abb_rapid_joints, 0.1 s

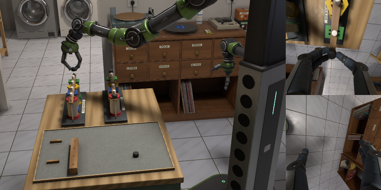R joints 15 -19 112 0 -102 0, 384 -303 820, 50 -13 -86, 83 -22 51, 126, tips 0 -75 146, 12 74 147, -12 74 147. L joints 21 48 48 -25 -67 -139, 722 510 992, -2 -2 -100, 52 86 -3, 14, tips 0 14 145, 12 -16 146, -12 -18 147. Torso joints 694. Base. Camera -963 1337 1717, 71 -55 -44, -62 -79 -1
T_ROB_R: MoveAbsJ [15.3,-18.8,111.7,-0.1,-101.8,-0.3], vmax, fine, tool0;
T_ROB_R: g_MoveTo 126.1;
T_ROB_R: Set_thumb [0.0,-74.9,145.6];
T_ROB_R: Set_index [11.5,73.7,146.7];
T_ROB_R: Set_middle [-11.5,73.7,146.7];
T_ROB_L: MoveAbsJ [21.0,48.4,48.5,-24.6,-67.0,-138.6], vmax, fine, tool0;
T_ROB_L: g_MoveTo 14.1;
T_ROB_L: Set_thumb [0.0,14.0,144.8];
T_ROB_L: Set_index [11.5,-16.5,146.2];
T_ROB_L: Set_middle [-11.5,-17.9,146.5];
Set_torso [694.1];
Set_base [0.0,0.0,0.0];

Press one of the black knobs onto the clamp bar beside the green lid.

T_ROB_R: Set_index [11.5,73.6,146.8];
T_ROB_R: Set_middle [-11.5,73.6,146.8];
T_ROB_L: MoveAbsJ [21.3,48.4,47.4,-24.2,-66.0,-138.4], vmax, fine, tool0;
T_ROB_L: g_MoveTo 0.0;
T_ROB_L: Set_thumb [0.0,0.9,139.7];
T_ROB_L: Set_index [11.5,-6.1,142.7];
T_ROB_L: Set_middle [-11.5,-5.5,142.2];
